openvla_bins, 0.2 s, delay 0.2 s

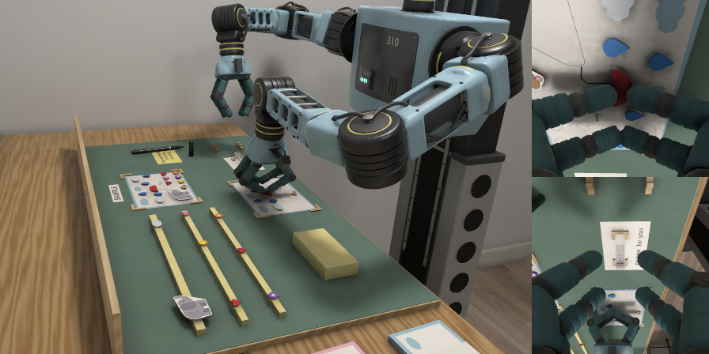R -76 -163 1248, 5 99 14, 93 -10 37, 28, tips 19 -22 131, 19 22 131, -19 22 131, -19 -22 131. L -7 31 1082, -11 87 48, -92 10 -38, 6, tips 19 12 109, 19 -10 109, -19 -6 108, -19 7 108. Base. Camera 451, 5 -93 -37

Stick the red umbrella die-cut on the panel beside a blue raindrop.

128 128 128 128 128 128 64 128 128 128 128 128 128 128 128 128 128 128 128 127 130 129 128 126 127 0 128 128 128 128 128 128 128 128 128 128 128 128 128 128 128
